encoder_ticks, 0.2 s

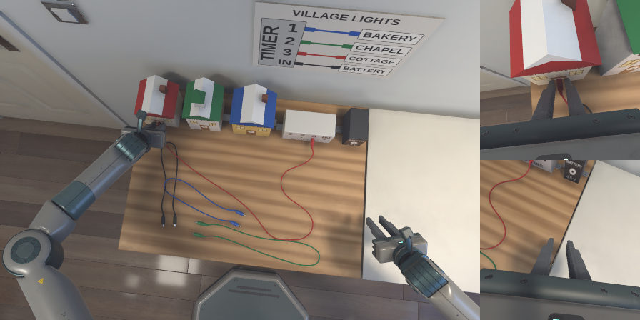R joints 30 63 -37 131 -130 78 39, 551 -325 110, 50 13 -86, 26 -97 0, 28. L joints 80 49 -101 78 -114 45 41, 799 412 52, 52 -1 -86, -1 -100 0, 22. Torso joints 730. Base. Camera 487 72 1166, 20 4 -98, 11 -99 -2
2389,2761,1625,3540,566,2933,2495,28,2960,2606,902,2931,755,2557,2512,22,730,0,0,2048

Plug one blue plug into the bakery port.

2387,2761,1625,3540,564,2931,2495,28,2979,2629,888,2980,748,2566,2528,28,732,0,0,2048
